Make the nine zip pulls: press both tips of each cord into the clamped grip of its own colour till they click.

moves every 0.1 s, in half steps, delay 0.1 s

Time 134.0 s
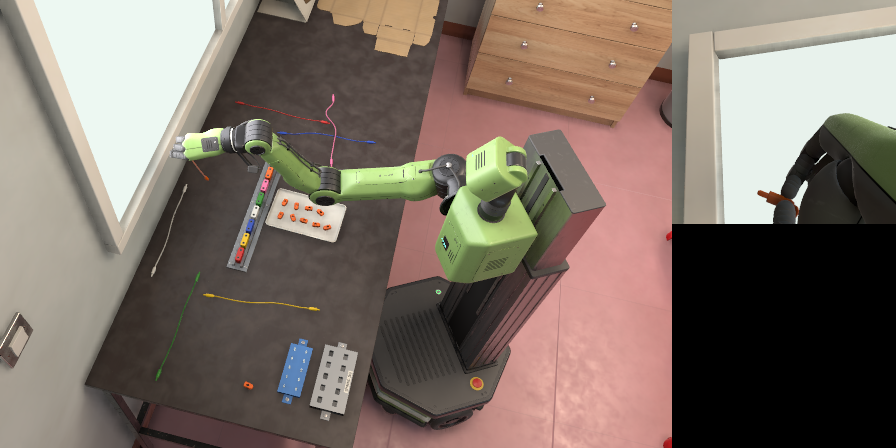C557 R426832514434559546427463443000t518537606i519556607m507545563r490543556e520866514

hold
hold
Ri501493496
hold
hold
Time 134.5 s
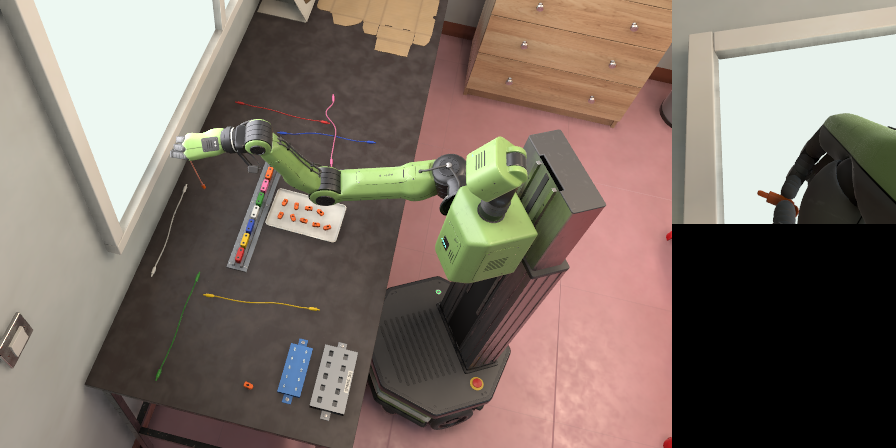C557 R426832514434559546427463443000t518537606i519555607m507545563r490543556e520866514

hold
hold
hold
hold
hold
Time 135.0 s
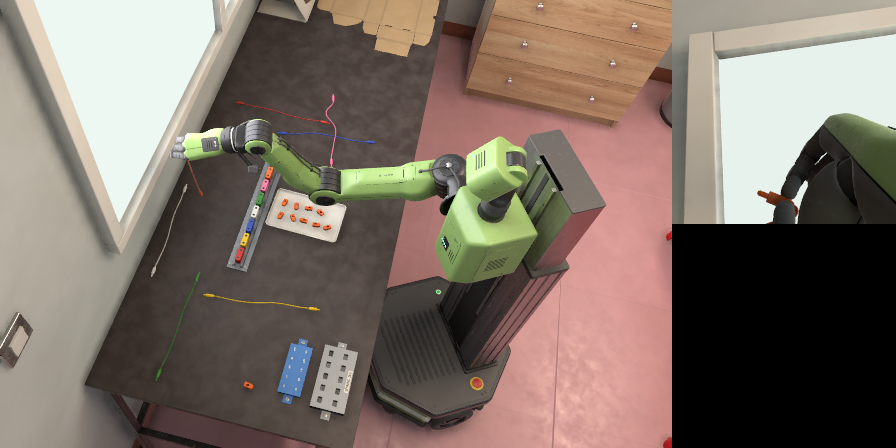C557 R426832514434559546427463443000t518537606i519555607m507545563r490543556e520866514

hold
hold
hold
hold
hold
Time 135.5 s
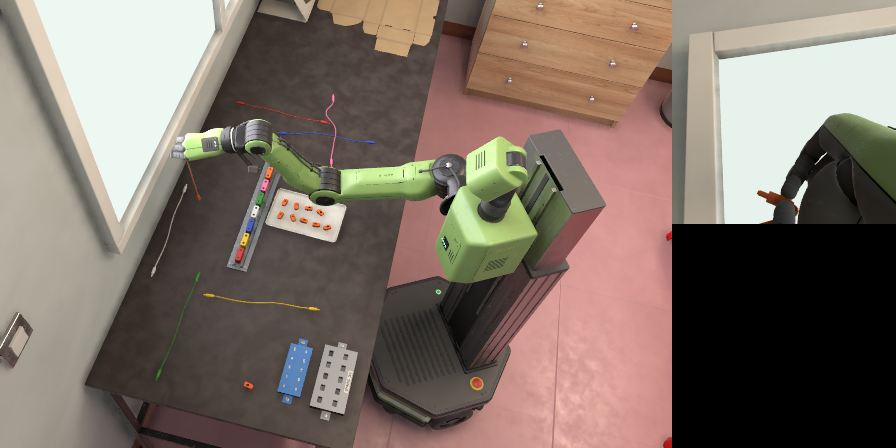C557 R426832514434559546427463443000t518537606i519555607m507545563r490543556e520866514

hold
hold
hold
hold
hold
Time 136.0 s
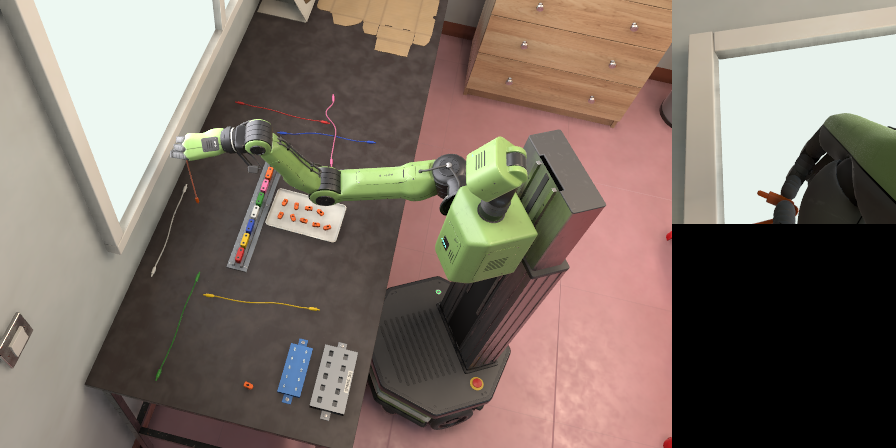C557 R426832514434559546427463443000t518537606i519555607m507545563r490543556e520866514

hold
hold
hold
hold
hold
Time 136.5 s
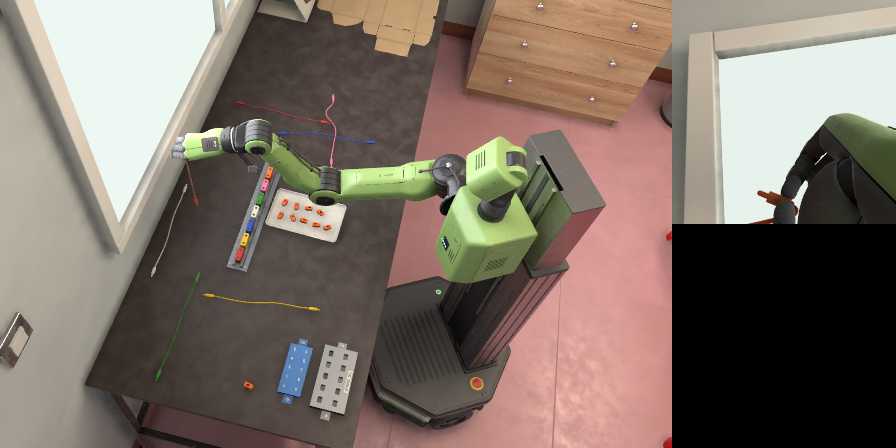C557 R426832514434559546427463443000t518537606i519555607m507545563r490543556e520866514

hold
hold
hold
hold
hold
